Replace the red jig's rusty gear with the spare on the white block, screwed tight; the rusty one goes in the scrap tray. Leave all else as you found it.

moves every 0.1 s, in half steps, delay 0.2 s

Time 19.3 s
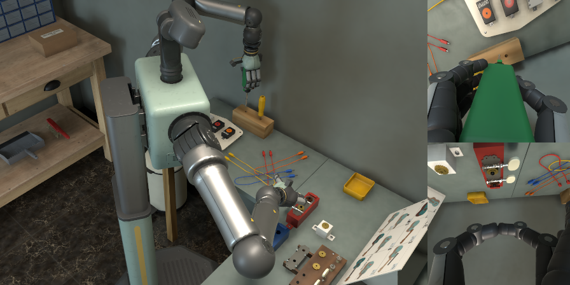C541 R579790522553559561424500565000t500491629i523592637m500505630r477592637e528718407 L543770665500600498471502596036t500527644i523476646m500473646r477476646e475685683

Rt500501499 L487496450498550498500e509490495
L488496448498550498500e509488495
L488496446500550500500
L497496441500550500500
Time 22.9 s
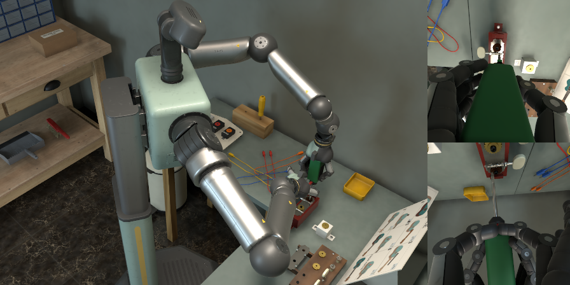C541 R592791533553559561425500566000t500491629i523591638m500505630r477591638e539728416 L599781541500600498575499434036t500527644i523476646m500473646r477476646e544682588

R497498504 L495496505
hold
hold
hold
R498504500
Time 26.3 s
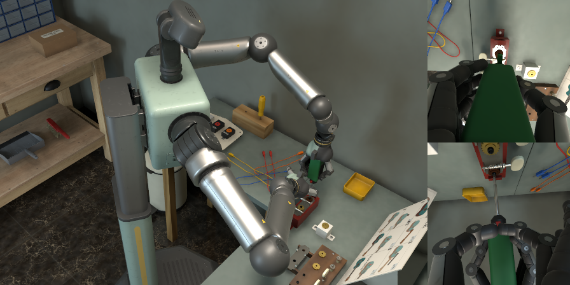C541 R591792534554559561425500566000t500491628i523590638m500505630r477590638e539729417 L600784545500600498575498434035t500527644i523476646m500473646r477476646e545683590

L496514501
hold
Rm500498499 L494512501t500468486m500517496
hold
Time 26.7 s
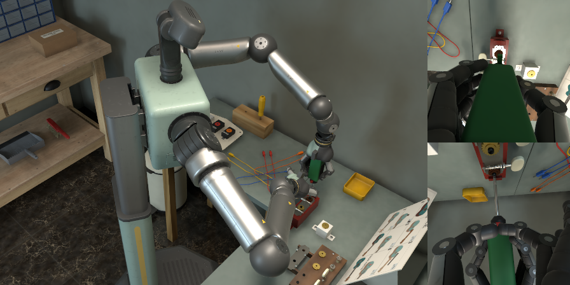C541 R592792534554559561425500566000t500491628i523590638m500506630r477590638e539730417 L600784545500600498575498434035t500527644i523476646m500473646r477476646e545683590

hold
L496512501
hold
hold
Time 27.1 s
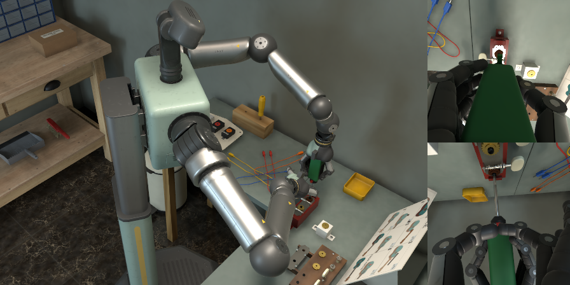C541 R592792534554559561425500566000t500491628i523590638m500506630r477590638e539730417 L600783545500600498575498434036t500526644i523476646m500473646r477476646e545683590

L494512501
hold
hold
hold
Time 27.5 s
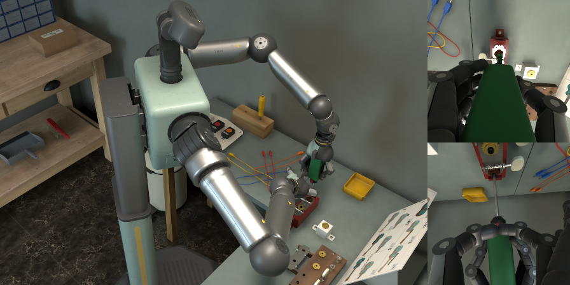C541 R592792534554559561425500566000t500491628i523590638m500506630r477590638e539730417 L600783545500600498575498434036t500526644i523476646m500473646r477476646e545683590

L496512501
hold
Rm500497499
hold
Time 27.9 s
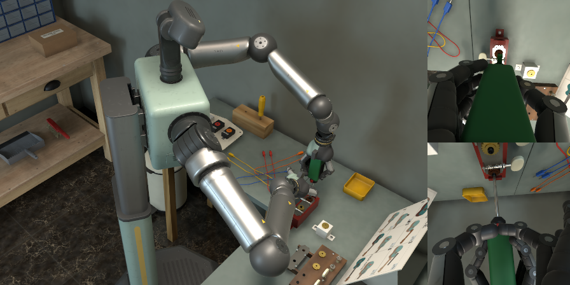C541 R592792534554559561425500566000t500491628i523590638m500506630r477590638e539730417 L600783545500600498575498434036t500526644i523476646m500473646r477476646e545683590

hold
L494512501
hold
hold
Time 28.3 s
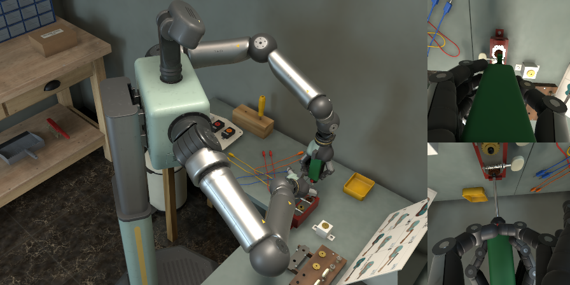C541 R592792534554559561425500566000t500491628i523590638m500505630r477590638e539730417 L600783545500600498575498434036t500526644i523476646m500473646r477476646e545683590

hold
hold
hold
hold
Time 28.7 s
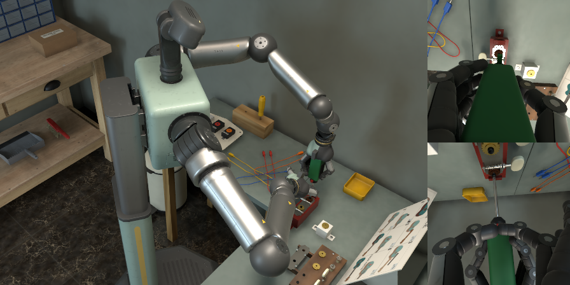C541 R592792534554559561425500566000t500491628i523590638m500505630r477590638e539730417 L600783545500600498575498434036t500526644i523476646m500473646r477476646e545683590

hold
hold
L493506503
L493498503
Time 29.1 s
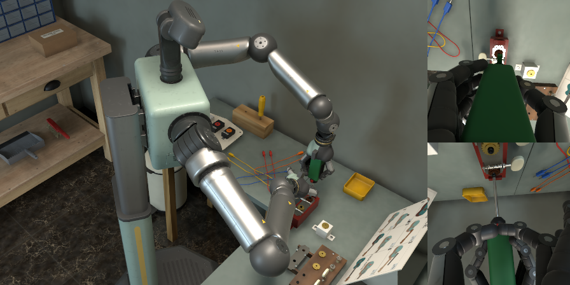C541 R592792534554559561425500566000t500491628i523590638m500505630r477590638e539730417 L600783545500600498575498434036t500526644i523476646m500473646r477476646e545683590

Rm500498499 L496492501
L496484501
L496474501
L495468503
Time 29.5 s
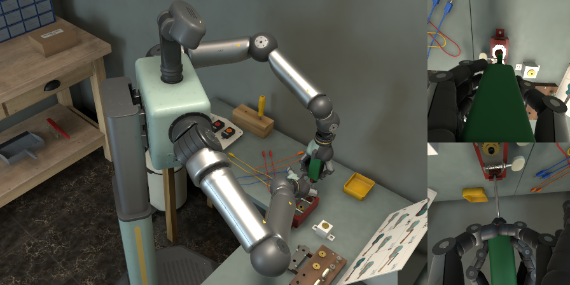C541 R592792534553559561425500566000t500491628i523590638m500505630r477590638e539730416 L600782545500600498575499434036t500527644i523476646m500473646r477476646e544682591

L492464513498494498500
L488466525495486493500
L486476542488476488500
R497500504500500502500 L482486556482468483500
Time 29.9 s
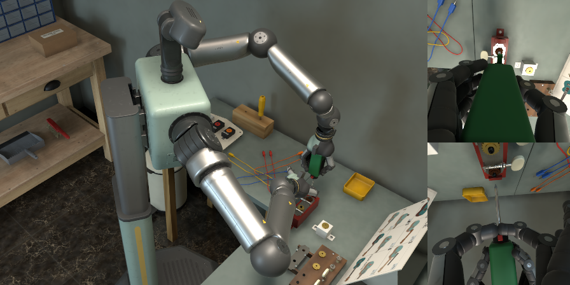C541 R592792534554559561425500566000t500491628i523590638m500505630r477590638e539729416 L599776546501600497577497436036t500527644i523476646m500473646r477476646e543677597

R499504506493500507500t500500499i500503498m500500499r500503498 L476492563481462481500
R501510508484500514500t500499500i500508494m500503500r500508494 L475494561481460481500
R505516509477500521500t500495501i500511492m500507501r500511492 L474496553481462481500
R509520507472500524500t500498501i500509493m500504501r500509493 L475498545481462481500
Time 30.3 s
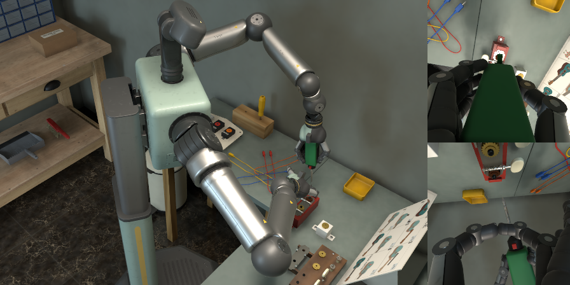C541 R592793535551563559425500566000t500490628i523592637m500506630r477592637e543730419 L596774558516598487589479459036t500526644i523476646m500473646r477476646e539677625

R509522507468500527500t500495500m500506500 L474502539481460481500
R509522509467500529500t500498500m500502500 L475504533481460481500
R509522509468500527500t500495500i500502498m500505500r500502498e579492595 L473504528480462483500e474522555
R509522509465500529500t500499501m500501500e574486600 L473504528481462481500e475522547
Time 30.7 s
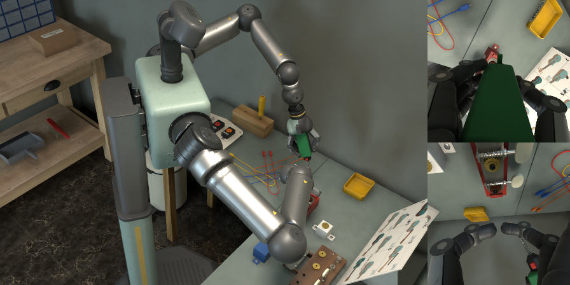C541 R594798536538582544425499566007t500487629i523601631m500512631r477601631e557731433 L591774567536591481592462491036t500526644i523476646m500473646r477476646e532681643

R508522511468500527500t500496501m500503500e567476603 L473506528481460481500e478524541
R506524513470500526500t500497500e558464598 L474506526481460481500e483526534
R508526511472500522500m500502500e547464590 L474506526481460481500e486526526
R510526514479500517500t500499500e536472584 L476504525481462481500
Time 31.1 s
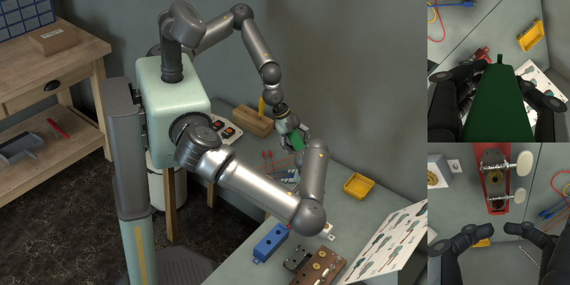C541 R596804538519595523425499566013t500484629i523601631m500515631r477601631e571725453 L587776573554582482583451525036t500526644i523476646m500473646r477476646e527686652

R510526514482500515500e527478577 L476506523481462481500
R510524514484500514500e522476572 L476506525481460481500
R508520511486500512500e516482567 L476506523483462481500
R507516509488500510500e510492556 L479506519484466483500
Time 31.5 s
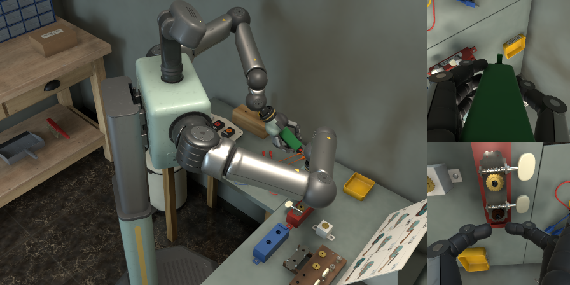C541 R598809541506600507425500566016t500482629i523601631m500516631r477601631e577719470 L582777579570571489563446555036t500526644i523476646m500473646r477476646e527692654

R503508505e505498533 L484502514490474488500
L489500508493482491500
L494498501495490495500
hold
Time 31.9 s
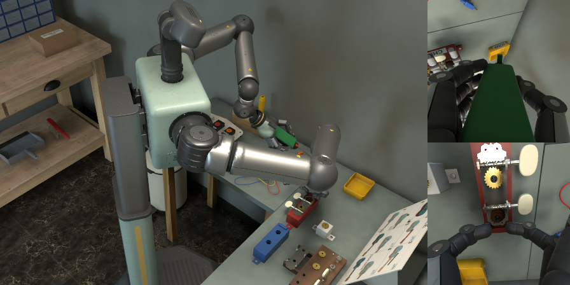C541 R600813543500600500425500566016t500482629i523601631m500516631r477601631e579718477 L578779584579562499543446573036t500526644i523476646m500473646r477476646e532697648

hold
L496496499
hold
R498500500
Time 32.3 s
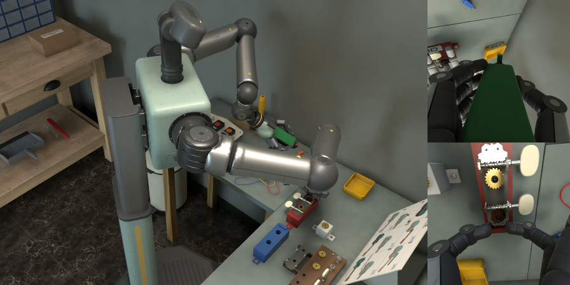C541 R600813542500600500425500566016t500482629i523601631m500516631r477601631e579718477 L578779584580560500540447575036t500526644i523476646m500473646r477476646e533698647

R498506498
R496512497e501496506
R496514499e502492510
R498512500e502498512
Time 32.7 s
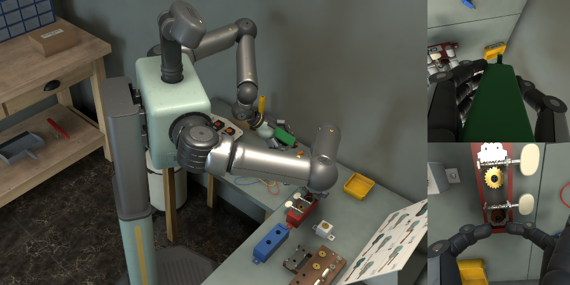C541 R600814542500600500425500566016t500482629i523601631m500516631r477601631e579718477 L578779584580560500540447575036t500526644i523476646m500473646r477476646e533697647

R498510500e501502508
R498508500
hold
hold
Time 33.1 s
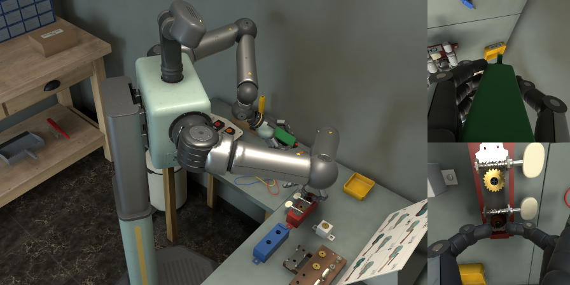C541 R600817542500600500425500566016t500482629i523601631m500516631r477601631e579717478 L578779584580561500540447575036t500526644i523476646m500473646r477476646e533698647

Rt500502500i500502498m500498500r500502498
Rt500506500m500495500
Rm500495500
Rm500495500
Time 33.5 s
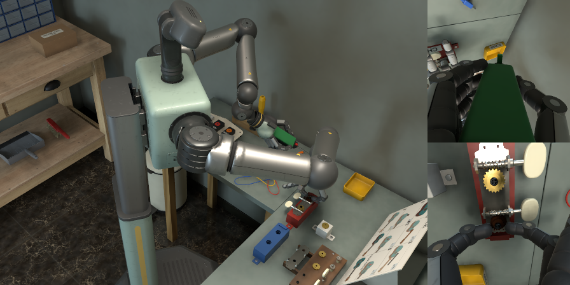C541 R600817542500600500425500566013t500484629i523600631m500514631r477600631e579718478 L578779584580560500540447575036t500526644i523476646m500473646r477476646e533697647

Rt500504500m500494500
Rm500495500
Rt500499499m500499499
Rt500501498i500502498m500497497r500502498
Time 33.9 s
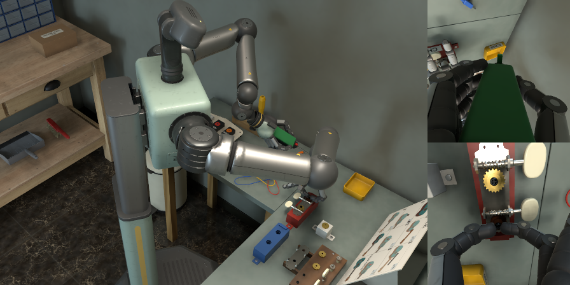C541 R600817542500600500425500566004t500488630i523600631m500509632r477600631e579717478 L578779584580560500540447575036t500526644i523476646m500473646r477476646e533697647

Rt500502498i500499501m500495496r500499501
R498496500i500497502r500497502
R498492500t500503498i500496503m500494497r500496503
R498492500t500504498i500495503r500495503
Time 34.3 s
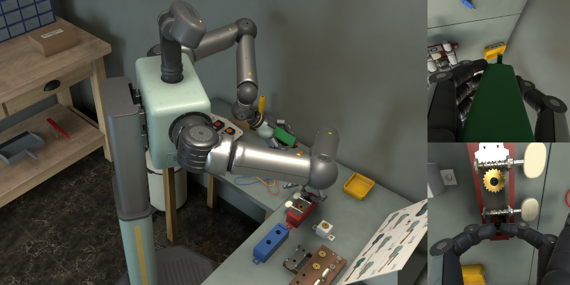C541 R600817542500600500425500566003t500488629i523598633m500508630r477598633e579717478 L578779584580561500540447575036t500526644i523476646m500473646r477476646e533697647

Ri500493505m500493497r500493505
Rt500505497i500493504m500492496r500493504 Lm500519495
Ri500493504r500493504
Ri500493504r500493504
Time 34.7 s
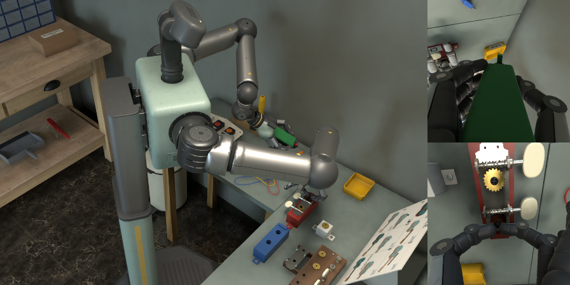C541 R600816542500600500425500566003t500488629i523591638m500508630r477591638e579717478 L578779584580560500540447575036t500526644i523476646m500473646r477476646e533697647

R498494500i500493504r500493504
R498486498
R499472494500506500500i500494503r500494503e504476501
R502462488500514500500e503464492
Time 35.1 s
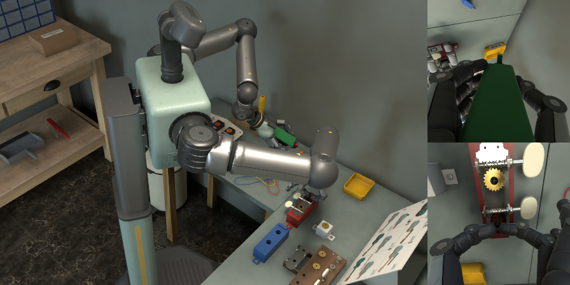C541 R600815542500600500425500566003t500488629i523583642m500508630r477583642e579716477 L578779584580561500540447575036t500526644i523476646m500473646r477476646e533697647

R506474475500528500500e502478486
R510490461500542502500i500498501r500498501e498496475
R513498453500548500500e498492473
R513500455500548500500e498488475
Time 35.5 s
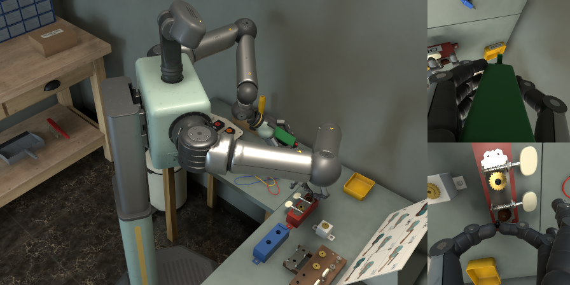C541 R602810537500600500440500580003t500488629i523579644m500508630r477579644e579711473 L578779584580560500540447575036t500526644i523476646m500473646r477476646e533697647

R512498457500548500500
R512498457500550500500
R512498457500548500500
R512498457500548500500
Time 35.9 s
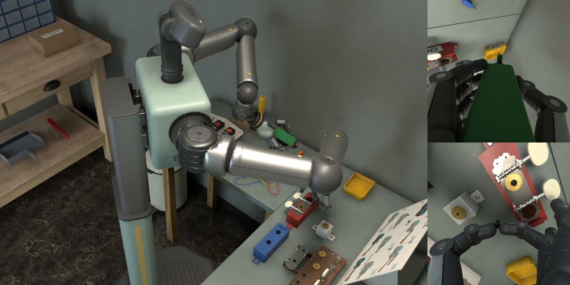C541 R605810527500600500474500597003t500488629i523578645m500508630r477578645e578710465 L578779584580561500540447575036t500526644i523476646m500473646r477476646e533698647

R513498455498548500500
R513500455498548500500
R512500461500546500500
R509506465500542500500
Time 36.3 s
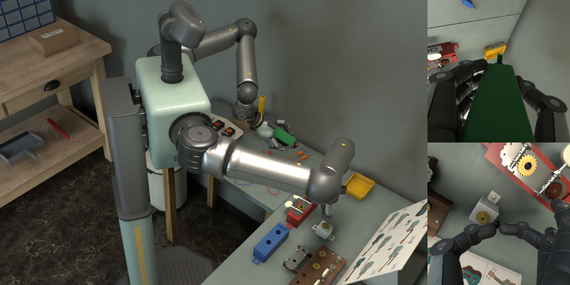C541 R608810518500600500511500599003t500488629i523578645m500508630r477578645e575712458 L578779584580561500540447575036t500526644i523476646m500473646r477476646e533698647

R505518479500532500500
R501526490500520500500
R498518498500510500500
Re503498507
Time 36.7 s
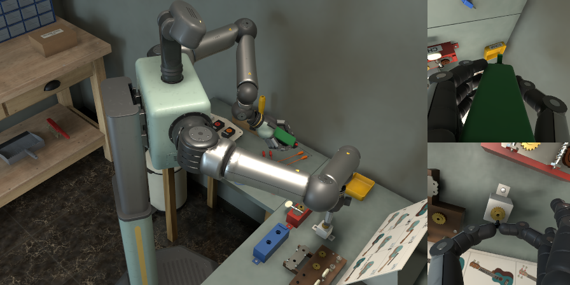C541 R610814512500600500535500594003t500488629i523578645m500508630r477578645e574715455 L578779584580561500540447575036t500526644i523476646m500473646r477476646e533698647

hold
hold
R498502502
R499506504
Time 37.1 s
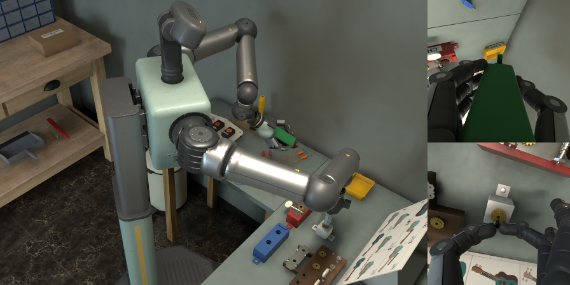C541 R610815512500600500537500593003t500488629i523578645m500508630r477578645e574714455 L578779584580560500540447575036t500526644i523476646m500473646r477476646e533698647

R497508504
R498506502
R498504500
hold
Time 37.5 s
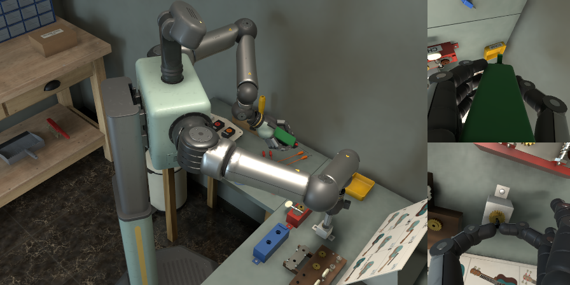C541 R610817513500600500537500593003t500488629i523578645m500508630r477578645e574715456 L578779584580561500540447575036t500526644i523476646m500473646r477476646e533698647

R496502499
hold
R498500500
hold
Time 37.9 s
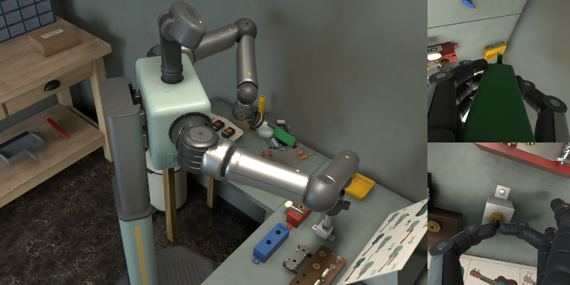C541 R610818513500600500537500593003t500488629i523578645m500508630r477578645e574716456 L578779584580561500540447575036t500526644i523476646m500473646r477476646e533698647

hold
R498500502
R498504502
R498504500
R498502500m500494497
Rt500502499m500498499
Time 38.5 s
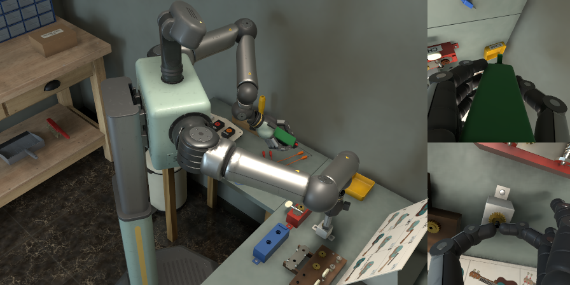C541 R610819513500600500537500593003t500488629i523578645m500508630r477578645e574716457 L578779584580561500540447575036t500526644i523476646m500473646r477476646e533698647

Rt500499500m500501500
hold
Rt500498500m500501500
Rt500496500i500509495m500505500r500509495
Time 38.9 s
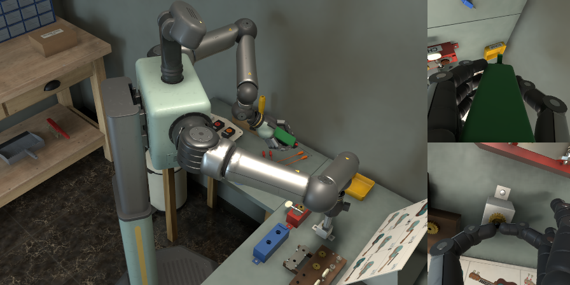C541 R610819513500600500537500593003t500487629i523578645m500508630r477578645e574717457 L578779584580561500540447575036t500526644i523476646m500473646r477476646e533698647

Rt500496500i500514492m500506500r500514492
Rt500498500i500514492r500514492
Rt500499500i500512492r500512492
Ri500509493r500509493
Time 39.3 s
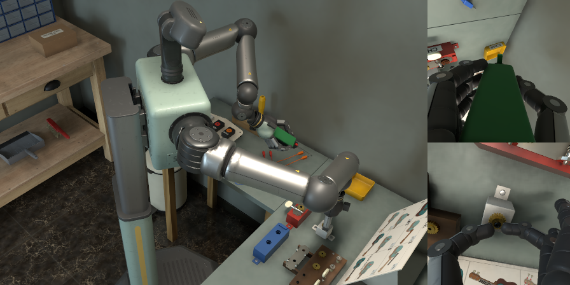C541 R610819513500600500537500593011t500484629i523588639m500513630r477588639e574717457 L578779584580561500540447575036t500526644i523476646m500473646r477476646e533698647

Ri500508494r500508494
R496494501
R496484501i500503498r500503498
R497466504500496500500i500502499r500502499
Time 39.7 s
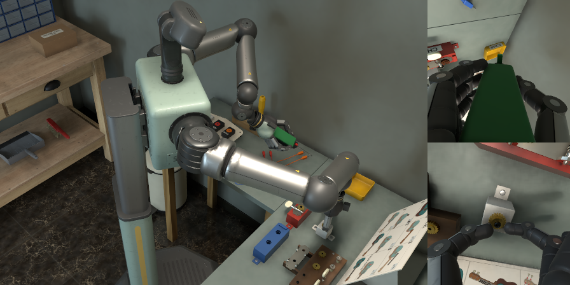C541 R610819513500600500537500593013t500484629i523600631m500515631r477600631e574716457 L578779584580561500540447575036t500526644i523476646m500473646r477476646e533698647

R495452507500490500500t500499500m500502500
R489464521500474500500
R484486536500460500500t500498500
R483498544500452500500t500498500i500501499m500502500r500501499
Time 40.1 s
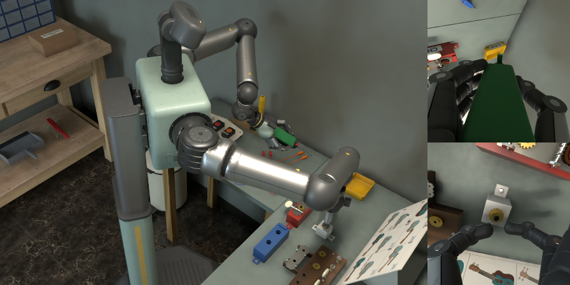C541 R610812514500600500531500595014t500483629i523602630m500515631r477602630e575713456 L578779584580560500540447575036t500526644i523476646m500473646r477476646e533698647

R481500544500450500500
R481498544500450500500t500498500i500502498m500502500r500502498e512490540
R481498544500450498500
R484496542500452498500t500497500m500502500
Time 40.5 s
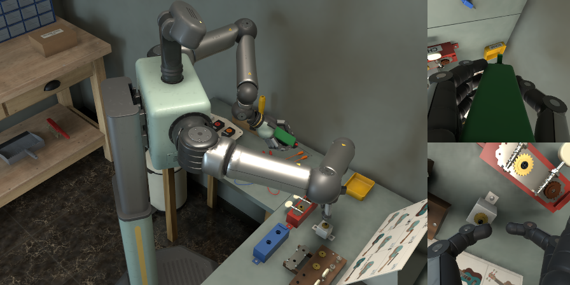C541 R607811523499600500495500600018t500481629i523601631m500517631r477601631e577712464 L578779584580561500540447575036t500526644i523476646m500473646r477476646e533697647

R482498542500450500500t500498500m500501500
R483498544500450500500t500497500m500503500
R484500542500452500500t500499501m500501500
R484498540500454500500t500497501m500503500
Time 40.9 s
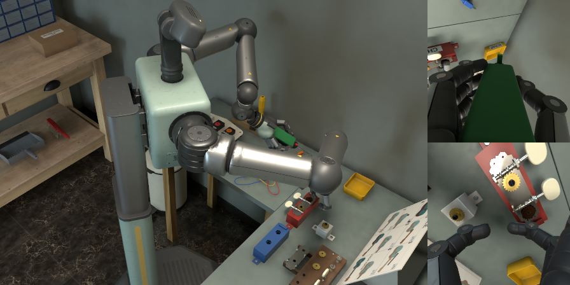C541 R603811533500600500458500591022t500479628i523601631m500519631r477601631e579710471 L578779584580561500540447575036t500526644i523476646m500473646r477476646e533697647

R485500534500458500500m500502500
R488508525500468498500t500498500
R492514513500478498500
R495510503500488500500
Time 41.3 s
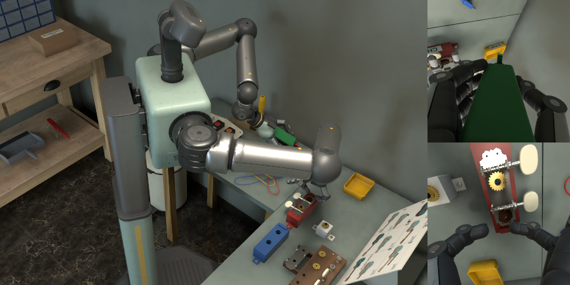C541 R600812541500600500430500572027t500477629i523601631m500522631r477601631e580710478 L578779584580561500540447575036t500526644i523476646m500473646r477476646e533697647

hold
hold
hold
hold
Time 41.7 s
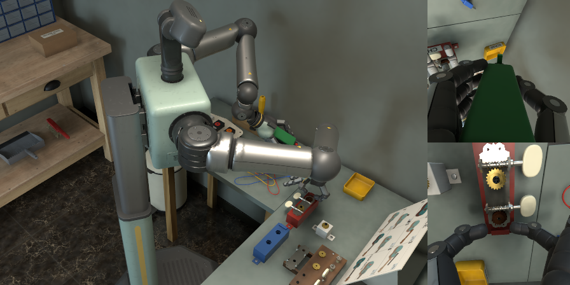C541 R600814542500600500425500566028t500476629i523601631m500522631r477601631e580711479 L578779584580560500540447575036t500526644i523476646m500473646r477476646e533697647

R498510502
R499520504 Lt500469487m500519494
R498522502
R498520500
R498514500
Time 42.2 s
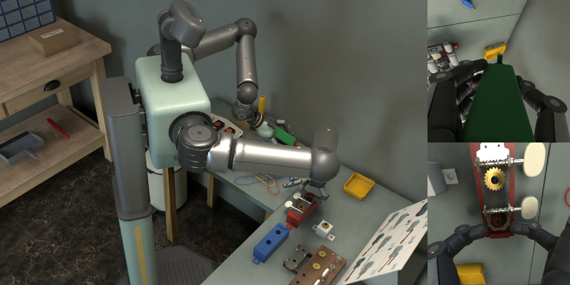C541 R600817542500600499425500566028t500476629i523601631m500522631r477601631e580713480 L578779584580561500540447575036t500527644i523476646m500473646r477476646e533697647

R498508500e501502508
Re501500506
hold
hold
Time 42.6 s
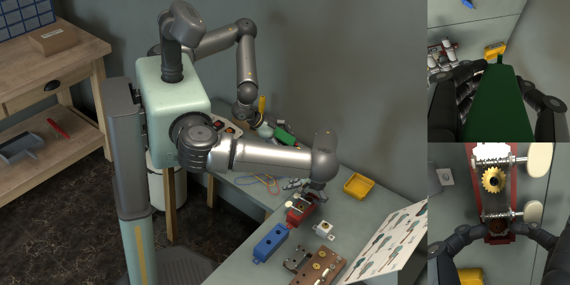C541 R600820542500600499425500566028t500476629i523601631m500522631r477601631e580714481 L578779584580560500540447575036t500527644i523476646m500473646r477476646e533698647

Rt500503500i500502498m500498500r500502498
Rt500506500m500495500
Rm500495500
Ri500502498m500495500r500502498
Rt500499500m500495500
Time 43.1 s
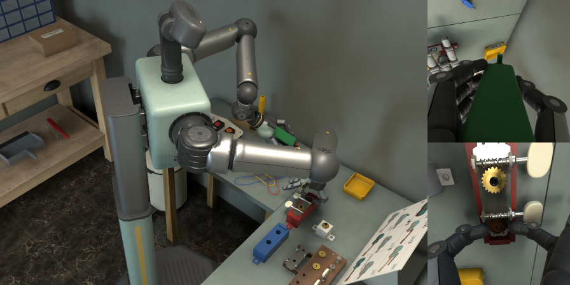C541 R600820543500600500425500566022t500480629i523601631m500519631r477601631e580714481 L578779584580560500540447575036t500527644i523476646m500473646r477476646e533698647

Rt500499499m500498498
Rt500501498i500500499m500495497r500500499
Rt500503498i500497503m500495497r500497503
Rt500502499i500497503m500497499r500497503
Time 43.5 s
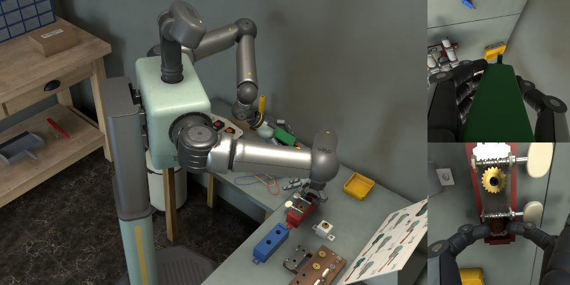C541 R600820543500600500425500566019t500480629i523600632m500516630r477600632e580714481 L578779584580560500540447575036t500527644i523476646m500473646r477476646e533698647

Rt500503499i500498502m500496499r500498502
hold
Ri500499501r500499501
Rt500503499
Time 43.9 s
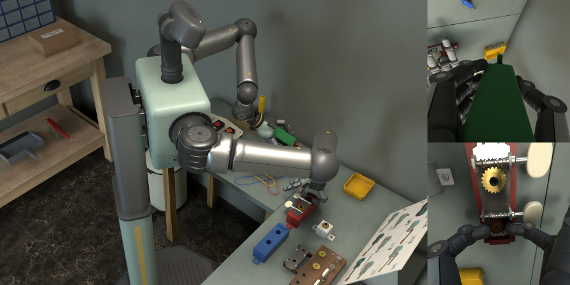C541 R600820543500600500425500566017t500481628i523596635m500516630r477596635e580714481 L578779584580560500540447575036t500527644i523476646m500473646r477476646e533698647

hold
hold
R498498500
R498496500
R498492500
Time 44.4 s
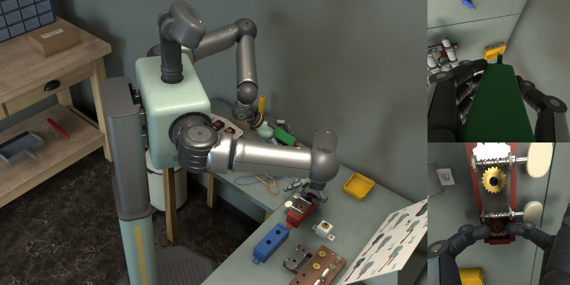C541 R600820543500600500425500566017t500481628i523595636m500516630r477595636e580714481 L578779584580560500540447575036t500527644i523476646m500473646r477476646e533698647

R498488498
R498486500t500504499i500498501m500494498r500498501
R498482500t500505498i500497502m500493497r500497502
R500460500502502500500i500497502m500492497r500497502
